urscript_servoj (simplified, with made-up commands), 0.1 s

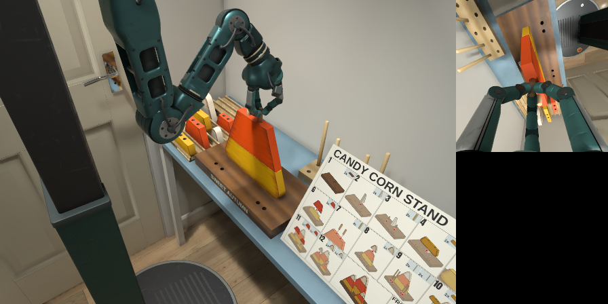R joints -5 -3 140 -26 -103 -142, 370 -7 296, 8 9 -99, -72 69 1, 6, tips 0 -11 151, 9 5 151, -10 6 151. Torso joints 827. Base. Camera -94 -629 780, 39 67 -63, 86 -51 -2
servoj([-0.0929, -0.0517, 2.4412, -0.4462, -1.7959, -2.4799])
rq_move(245)
set_thumb([0.000, -0.011, 0.151])
set_index([0.009, 0.005, 0.151])
set_middle([-0.010, 0.006, 0.151])
set_torso([0.827])
set_base([0.000, 0.000, 0.0000])

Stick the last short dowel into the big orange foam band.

servoj([-0.0930, -0.0657, 2.4268, -0.4435, -1.7699, -2.4676])
rq_move(248)
set_thumb([0.000, 0.007, 0.141])
set_index([-0.011, -0.007, 0.137])
set_middle([0.011, -0.007, 0.136])
set_base([0.000, 0.000, -0.0002])
